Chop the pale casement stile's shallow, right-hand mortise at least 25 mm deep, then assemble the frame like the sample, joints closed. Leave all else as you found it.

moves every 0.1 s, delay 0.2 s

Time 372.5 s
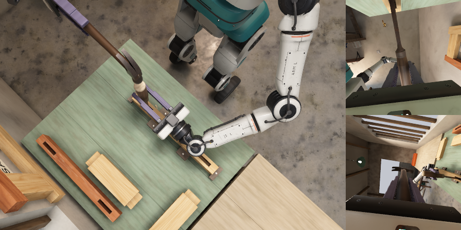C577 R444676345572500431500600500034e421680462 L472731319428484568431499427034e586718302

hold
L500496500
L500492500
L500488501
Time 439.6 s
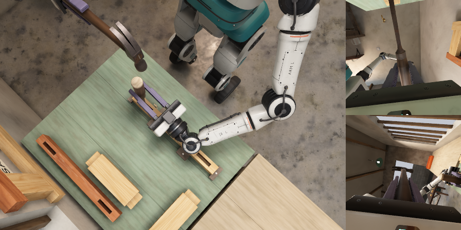C577 R446679348572491431503600491034e423686465 L470729322430479568430499428034e583720303

R501500500500500498500e500499501
R507466496497500495500e500496503
R510446495493500492500e500496503
R513415496485500486500e500500500
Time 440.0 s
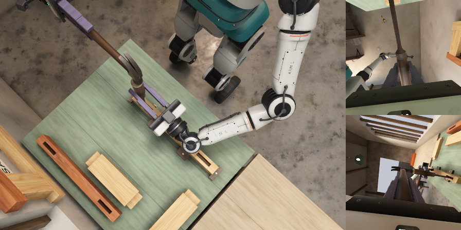C577 R444692349572498431499600496034e423687464 L470729322430479568430499428034e583720303

R513407496482500481500
R506451499
R496518501502499502500
R484597503520500520500
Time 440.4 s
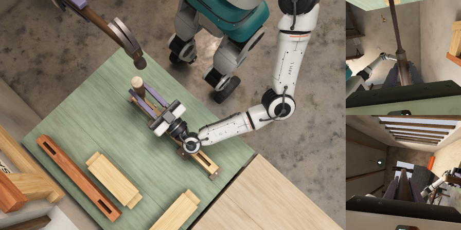C577 R449659347569471434518596477034e423686464 L470729322430479568430499428034e583720304

R478635507528501529500
R487578506514501514500
R500501501501500498500
R501453495501500496500e496481500
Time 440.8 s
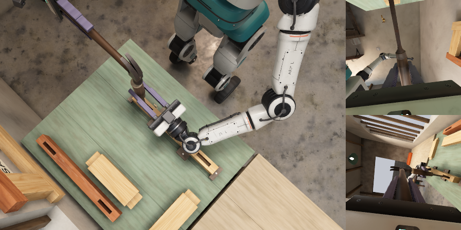C577 R443694349572505431493600500040e423686465 L470729322430479568430499428034e583720303

R499432494502500496500e494473498
R499444497e497483499
R500479500499500498500e499495499 L501505500
R498495500e500500500
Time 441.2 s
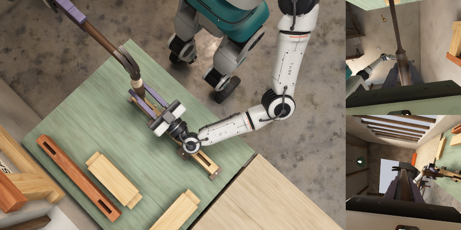C577 R443675348572501431499600500034e422681464 L470729322430478568430499428034e583720304

Re501504501 L500506499
hold
hold
R512464498482500484500
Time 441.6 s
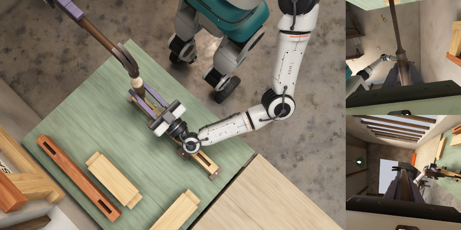C577 R443674348572502431499600501034e422680464 L470729322430478568430499428034e583720304

R520438498470501475500
R511467501
R498525502502500502500
R486595503520500521500
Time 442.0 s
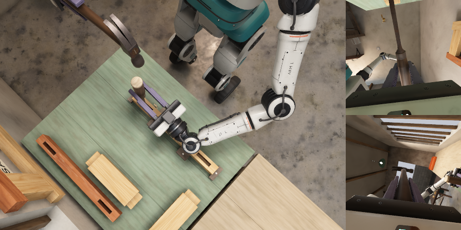C577 R448659347568468434520595475034e423686464 L470729322430478568430499428034e583720304

R480634507527500528500 L500507500
R488577506
R501500500500500498500
R508466496497500495500
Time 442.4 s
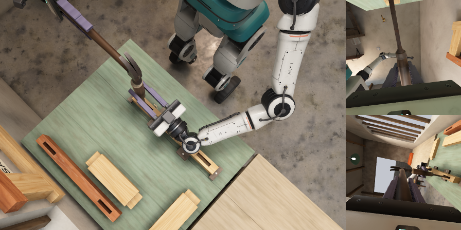C577 R442695350572501431496600497039e424688465 L470729322430479568430499428034e582720304

R510446495493500491500e498489502
R512414496485500485500e498492499
R512407497481500481500e499502494 L501506500
R506451499489500489500e500505496
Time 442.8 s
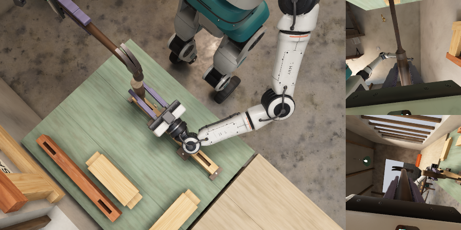C577 R446678348571487431507599489034e423687465 L470729322430478568430499428034e582720304

R496518501502500502500
R485597503519500520500 L500506500
R479635506527500529500
R488578505515500514500
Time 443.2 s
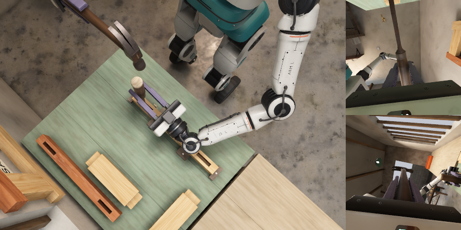C577 R446679348572492431503600491034e423685465 L470729322430478568430499428034e583720304

R500499500501500498500
R502453495502501497500e496481501 L500507499
R499431494503501496500e494473498
R498443497499500497500e496483496
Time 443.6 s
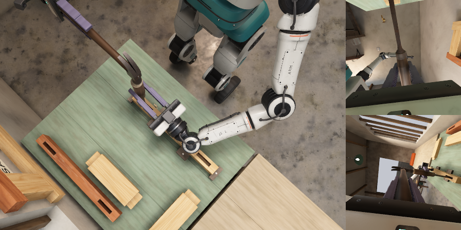C577 R443691349572500431498600498034e424688465 L470729322430479568430499428034e583720304

R499479500e499496498
Re500501500 L500506500
hold
R501496500496500496500
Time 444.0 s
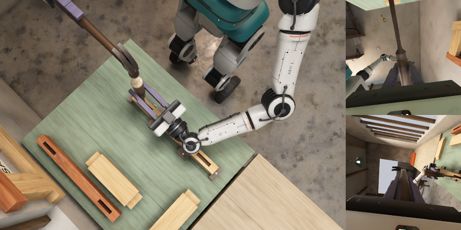C577 R442674348572503431498600502034e422680464 L470729322430478568430499428034e583720304

hold
R500497500497500496500
hold
hold
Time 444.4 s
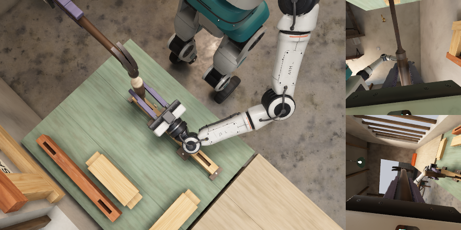C577 R442674348572501431499600500034e422680464 L470729322430478568430499428034e583720304

R512466498482500485500 L500507500
R521441499470500476500
R513469501481500484500 L501507500
R498525501502500502500
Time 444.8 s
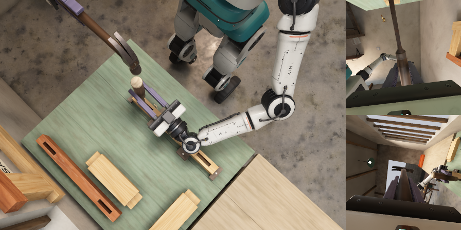C577 R447661348569472434518596477034e423687464 L470729322430479568430499428034e583720304

R485595503520500521500
R479634507528500529500
R489577506515500514500 L500506500
R501500500499501497500
